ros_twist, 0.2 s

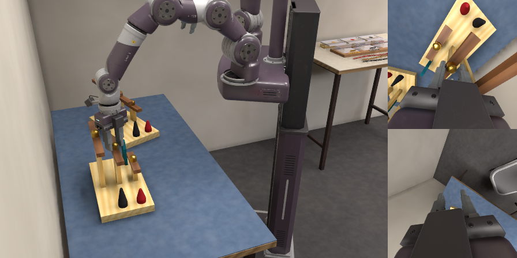R 353 -396 364, 28 -20 -94, -89 31 -33, 40. L 448 414 183, 1 0 -100, 54 84 0, 34. Base. Camera -8 1460 845, 16 -86 -48, -98 -17 -1

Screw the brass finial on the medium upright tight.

right_twist: {linear: {x: 0.000, y: 0.000, z: 0.000}, angular: {x: 0.00, y: 0.00, z: 0.00}}
right_gripper: {position: 0.040}
left_twist: {linear: {x: -0.001, y: -0.002, z: -0.001}, angular: {x: 0.00, y: 0.01, z: 0.26}}
left_gripper: {position: 0.034}
cmd_vel: {linear: {x: 0.000, y: 0.000}, angular: {z: 0.00}}
